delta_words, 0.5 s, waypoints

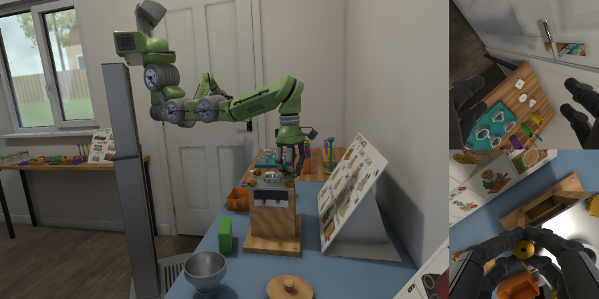R 191 272 846, 1 100 0, -73 0 -69, 0, tips 19 -7 147, 18 7 147, -18 8 147, -18 -10 147. L 12 137 1911, 44 81 39, 61 -59 54, 98, tips 19 57 147, 18 -57 147, -18 -57 147, -18 57 147. Base. Camera 466, -2 21 98, 100 8 0

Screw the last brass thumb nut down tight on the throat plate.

R right 1 away 1 tipaway 1 cw 38t500537473i500453459m500454461r500549460 L right 0 open 1t500500500i500500500m500500500r500500500 B500500500
